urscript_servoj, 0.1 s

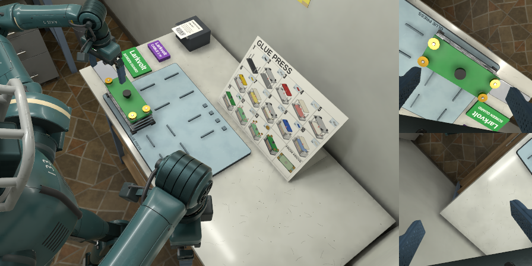R joints 147 22 -115 83 -39 98 -127, 404 -102 437, 0 0 -100, 0 100 0, 110. L joints 66 126 -48 128 -66 98 -120, 195 461 266, 0 0 -100, -78 63 0, 110. Torso joints 388. Base. Camera 393 -297 1054, 7 54 -84, 100 -8 4
servoj([2.5658, 0.3905, -2.0053, 1.4573, -0.6883, 1.7187, -2.2147]) # right
rq_move(0) # right
servoj([1.1508, 2.2015, -0.8416, 2.2374, -1.1434, 1.7087, -2.0923]) # left
rq_move(1) # left
set_torso([0.388])
set_base([0.000, 0.000, 0.0000])

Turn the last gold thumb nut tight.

halt
